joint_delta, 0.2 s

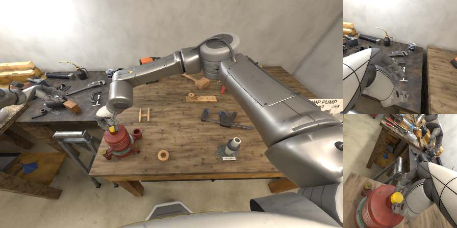R joints 94 18 -90 86 -102 39 -152, 501 221 207, 0 -1 -100, 39 92 -1, 20, tips 16 32 134, 25 69 135, 6 67 134, -11 44 66. L joints 41 81 -58 69 -49 25 -172, 717 510 241, 27 -58 -76, -91 -42 0, 31, tips 15 -27 134, 25 -74 135, 7 -74 135, -11 -44 71. Torso joints 897. Base. Camera 134 -7 693, 65 -9 -76, -14 -99 0

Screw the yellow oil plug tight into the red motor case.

R460497557507445561524485t500514496i499495499m500496498r500501497 L500501501500501501499500t500500500i500500500m501500500r500500499 T498 B500500500
